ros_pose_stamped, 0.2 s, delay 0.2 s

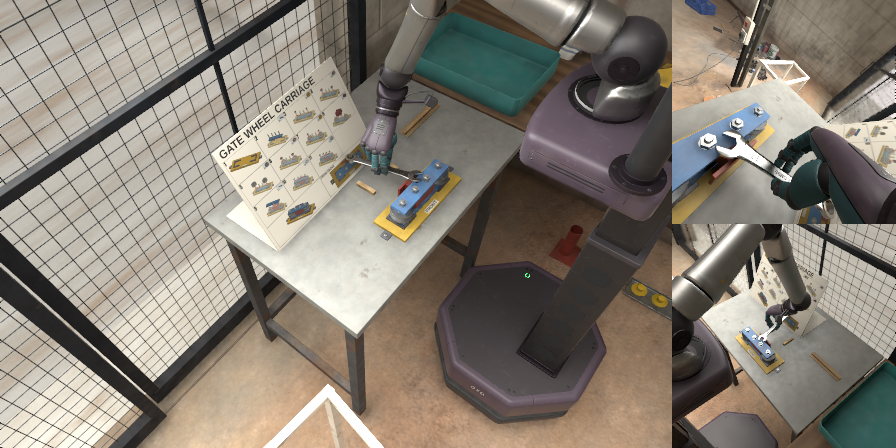R 460 166 881, -6 2 -100, -25 97 3, 13, tips 16 33 124, 23 60 126, 7 61 125, -10 44 56, -22 42 51. Base. Camera -75 898 1883, 42 -42 -81, -76 -65 -6
pose: {position: {x: 0.4598, y: 0.1657, z: 0.8810}, orientation: {x: 0.127, y: -0.991, z: -0.013, w: 0.027}}
gripper: {position: 0.0127}
thumb: {thumb_x: 0.0160, thumb_y: 0.0327, thumb_z: 0.1244}
index: {index_x: 0.0234, index_y: 0.0603, index_z: 0.1258}
middle: {middle_x: 0.0066, middle_y: 0.0605, middle_z: 0.1251}
ring: {ring_x: -0.0101, ring_y: 0.0436, ring_z: 0.0561}
little: {little_x: -0.0221, little_y: 0.0422, little_z: 0.0508}
base: {forward: 0.0000, left: 0.0000, turn_left: 0.000}

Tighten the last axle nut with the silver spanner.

pose: {position: {x: 0.4597, y: 0.1610, z: 0.8823}, orientation: {x: 0.123, y: -0.992, z: -0.011, w: 0.006}}
gripper: {position: 0.0006}
thumb: {thumb_x: 0.0183, thumb_y: 0.0507, thumb_z: 0.1184}
index: {index_x: 0.0212, index_y: 0.0492, index_z: 0.1217}
middle: {middle_x: 0.0058, middle_y: 0.0533, middle_z: 0.1217}
ring: {ring_x: -0.0102, ring_y: 0.0437, ring_z: 0.0560}
little: {little_x: -0.0218, little_y: 0.0423, little_z: 0.0509}
base: {forward: 0.0000, left: -0.0001, turn_left: 0.000}
